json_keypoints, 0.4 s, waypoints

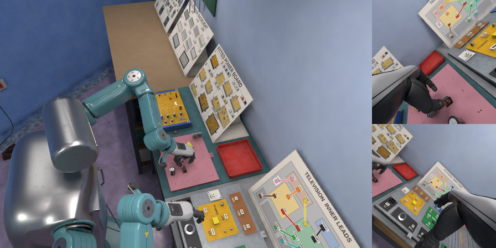R 404 -253 1120, 0 0 -100, 100 0 0, 96, tips 15 -12 123, 21 106 124, 4 106 125. L 516 52 928, 4 0 -100, -100 -3 -4, 14, tips 15 -26 125, 15 -67 125, 6 -44 74. Base. Camera 317 -536 1916, 20 61 -76, 96 -28 3
{"right": {"points": [403.8, -252.5, 1239.8, 345.7, -252.6, 1119.8, 461.7, -252.5, 1119.7], "thumb": [15.0, -12.0, 123.1], "index": [21.2, 105.6, 124.3], "middle": [4.0, 106.3, 125.3]}, "left": {"points": [510.5, 51.1, 1047.4, 498.6, 50.9, 926.8, 532.8, 52.1, 928.3], "thumb": [15.0, -26.2, 124.6], "index": [15.1, -66.9, 125.4], "middle": [6.4, -43.8, 74.4]}, "base": [0.0, 0.0, 0.000]}

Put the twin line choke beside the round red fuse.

{"right": {"points": [403.6, -252.2, 1239.6, 345.6, -252.2, 1119.6, 461.6, -252.2, 1119.6]}, "left": {"points": [509.8, 51.8, 1005.6, 498.0, 51.3, 884.9, 532.3, 52.5, 886.5], "thumb": [15.5, -25.8, 124.5], "index": [15.5, -67.5, 125.5], "middle": [6.3, -43.7, 74.5]}, "base": [-0.1, 0.1, 0.000]}
